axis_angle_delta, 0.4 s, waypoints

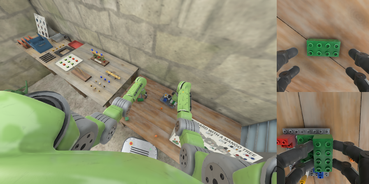R 561 -211 93, 0 -1 -100, -92 40 0, 25, tips 18 -20 145, 18 21 145, -18 21 145, -18 -20 145. L 567 118 43, 0 0 -100, -33 95 0, 86, tips 19 51 147, 18 -51 147, -18 -50 147, -18 51 147. Base. Camera 102 17 897, 51 14 -85, 25 -97 0

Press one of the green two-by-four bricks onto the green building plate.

right position: -0.2 0.1 -0.5; rotation: 0.24 -0.97 -0.09 0.1; gripper: 1.0; thumb: 0.0 2.6 -1.2; index: 0.0 -3.8 -1.9; middle: 0.0 -3.7 -1.9; ring: 0.0 3.6 -1.9
left gripper: 8.6; thumb: 0.0 0.0 0.0; index: 0.0 0.0 0.0; middle: 0.0 0.0 0.0; ring: 0.0 0.0 0.0
base: 0.0 0.0 0.0
